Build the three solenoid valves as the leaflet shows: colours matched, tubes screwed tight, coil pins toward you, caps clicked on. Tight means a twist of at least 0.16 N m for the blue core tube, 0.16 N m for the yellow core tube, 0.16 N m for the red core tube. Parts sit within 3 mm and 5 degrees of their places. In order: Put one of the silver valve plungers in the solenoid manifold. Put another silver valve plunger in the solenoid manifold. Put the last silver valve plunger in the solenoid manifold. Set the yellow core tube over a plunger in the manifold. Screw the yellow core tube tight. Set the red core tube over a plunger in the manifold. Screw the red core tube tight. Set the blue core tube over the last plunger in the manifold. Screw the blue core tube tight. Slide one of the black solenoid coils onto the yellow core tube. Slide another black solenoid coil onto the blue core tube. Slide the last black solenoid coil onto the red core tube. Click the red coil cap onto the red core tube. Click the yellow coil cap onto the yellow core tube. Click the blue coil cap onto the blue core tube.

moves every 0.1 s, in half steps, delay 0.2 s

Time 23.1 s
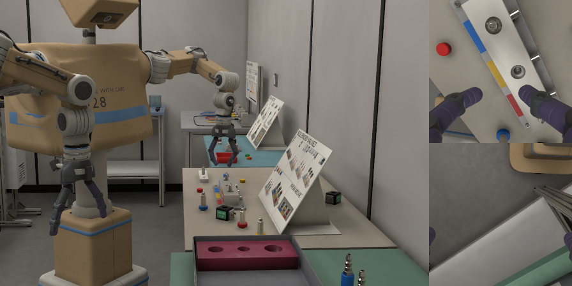C511 R420608542500600500557500582126t500426646i500574647e382512516 L504616740498600501593502464036t500527646i500474647e468519770

L465496613500494500500e431482512
L465498613500494500500
L465502613501494498500
L465504613501494498500
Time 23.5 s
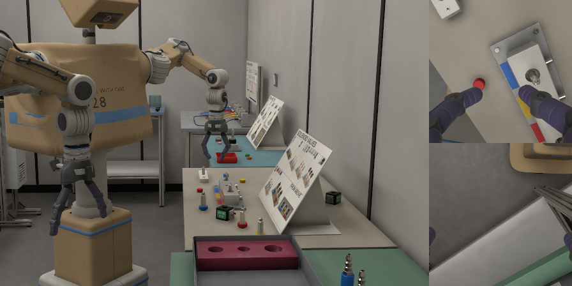C511 R420608542500600500557500582126t500426646i500574647e382512516 L497615763499600500595501468036t500527646i500474647e453514773

L467506611501494498500
L469508603501494498500e490510502
L470512596
L474518578501498498500
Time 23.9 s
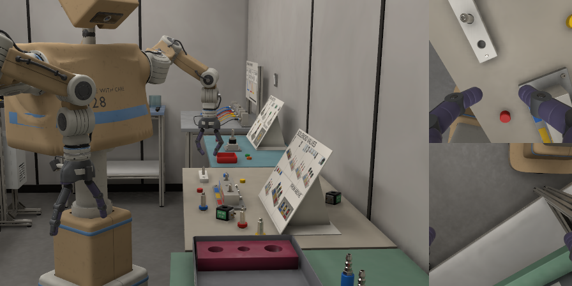C511 R420608542500600500557500582126t500426646i500574647e382512516 L490617787499600500596500472036t500527646i500474647e449513773

L480522560501498498500
L488528535
L494528516
L496518505
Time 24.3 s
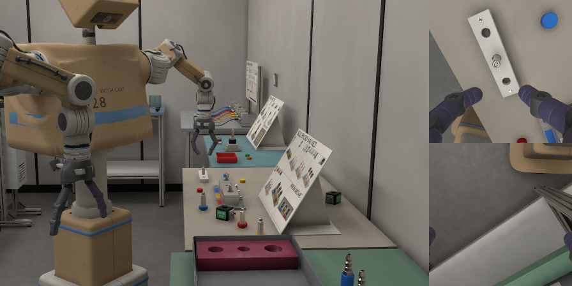C511 R420608542500600500557500582126t500426646i500574647e382512516 L485621802500600499597500474036t500527646i500474647e451518774

hold
hold
hold
L498508499t500495500i500505500
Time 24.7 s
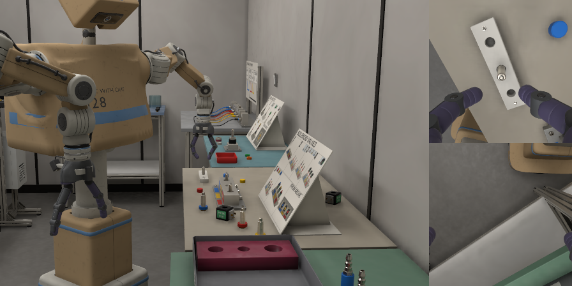C511 R420608542500600500557500582126t500426646i500574647e382512516 L485625803500600500597500474036t500527646i500474647e452520774

L498518499t500496499i500506499
L498526499t500496500i500504500
L498530499t500496499i500506498
L498534499t500501500i500501500
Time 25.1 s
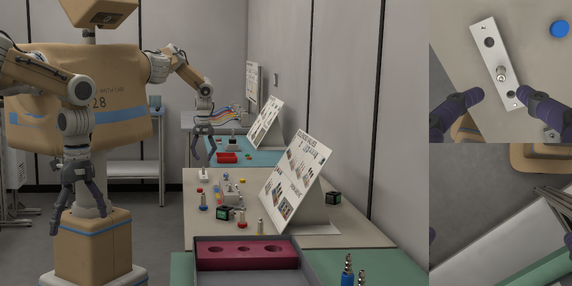C511 R420608542500600500557500582126t500426646i500574647e382512516 L485628803500600500597500474028t500523646i500478647e453522774

L498534499t500500501
L497532500t500501501i500498501
L497528500
L498514499
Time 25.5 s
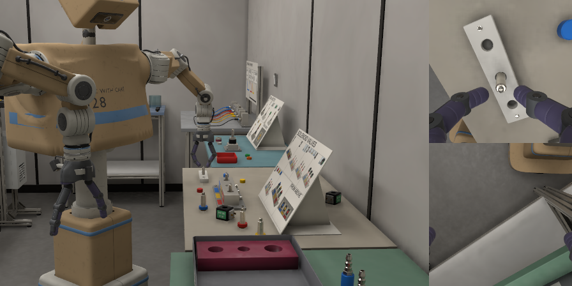C511 R420608542500600500557500582126t500426646i500574647e382512516 L485635803500600500597500474025t500522646i500480646e456528774

hold
hold
hold
L496498502t500494500i500505500
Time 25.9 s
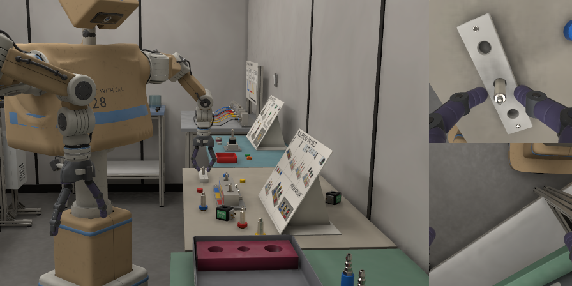C511 R420608542500600500557500582126t500426646i500574647e382512516 L485639803500600500597500474026t500522646i500479647e457529774

hold
Lt500494500i500505500
Lt500494500i500505500
Lt500494500i500505500
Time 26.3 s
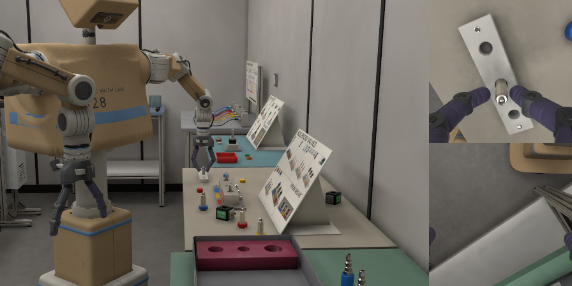C511 R420608542500600500557500582126t500426646i500574647e382512516 L485639803500600500597500474016t500516646i500483647e457529774

Lt500494500i500505500
Lt500498499i500502499
L497494500t500495497i500508496
L497478500t500491496i500514494
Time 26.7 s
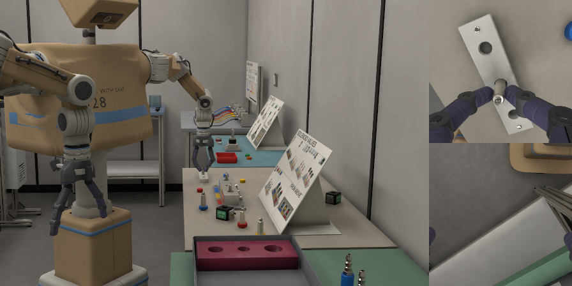C511 R420608542500600500557500582126t500426646i500574647e382512516 L485639803500600500597500474009t500511647i500486647e457529774

L498456496t500489495i500517493e482474506
L503442481t500489495
L507440464
L516442439
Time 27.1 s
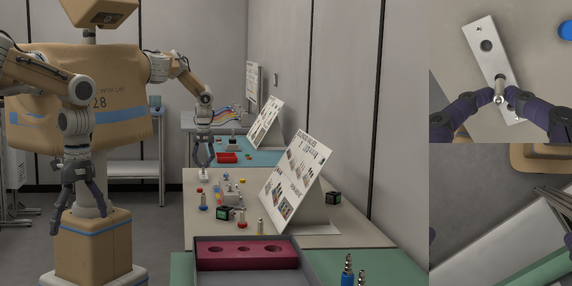C511 R420608542500600500557500582126t500426646i500574647e382512516 L486631802500600500597500474006t500511646i500488646e453524774

L525444416
L532446403
L535446393e497480497
L532450390
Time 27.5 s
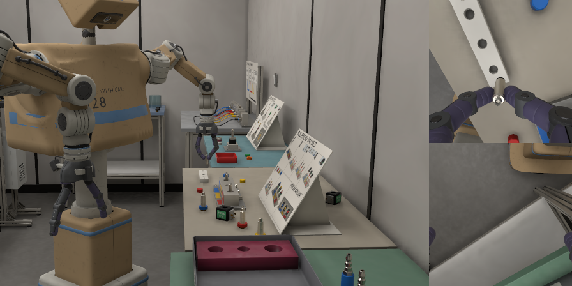C511 R420608542500600500557500582126t500426646i500574647e382512516 L491620786500600501597500474006t500511646i500488646e450516773

L536454386
L536470383
L537488381
L537502381
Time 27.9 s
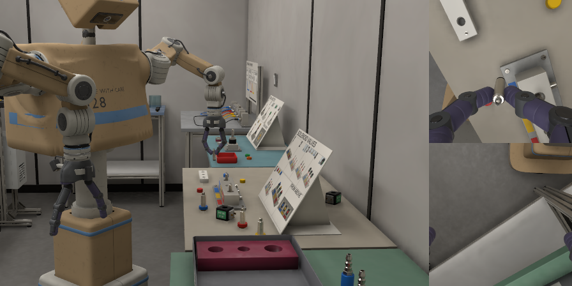C511 R420608542500600500557500582126t500426646i500574647e382512516 L499612763501600501597500474006t500511646i500488646e454514773

L536508386e583534484
L532512396
L528516407
L518532434
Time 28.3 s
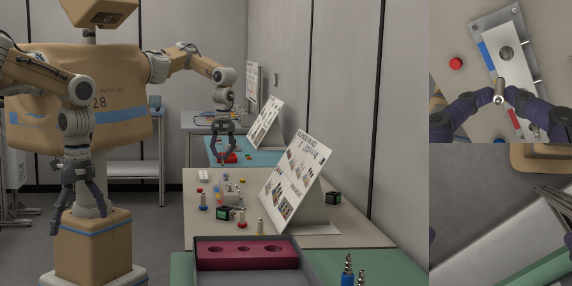C511 R420608542500600500557500582126t500426646i500574647e382511516 L508613740500600500597500474006t500511646i500488646e471520770

L510544461
L503546481
L498538493
L497522500
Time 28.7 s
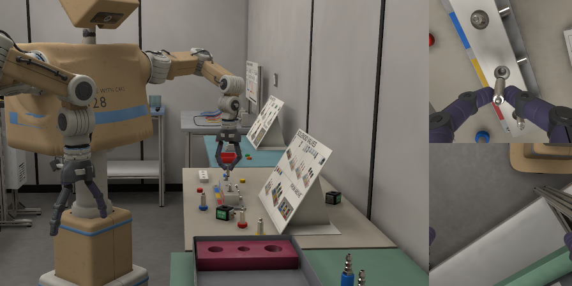C511 R420608542500600500557500582126t500426646i500574647e382512516 L511622730500600500597500474006t500511646i500488646e482524765

hold
hold
hold
L498502499503500503500
L500510497506500505500
